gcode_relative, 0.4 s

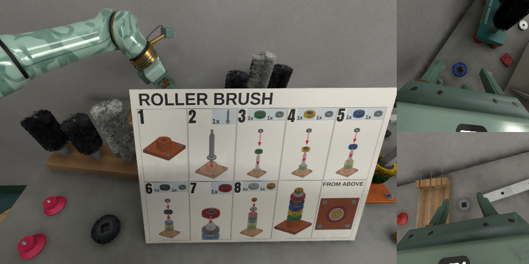R 674 -588 74, 64 0 -77, 0 -100 -1, 63. L 696 70 111, 20 -50 -84, -93 -36 -1, 84. Base. Head 0 46. Camera 221 0 415, 70 0 -72, 0 -100 0

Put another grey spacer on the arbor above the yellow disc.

T2 G91 G1 X-0.2 Y-0.1 Z-3.4 A0.2 B0.0 C-0.6 S83.5
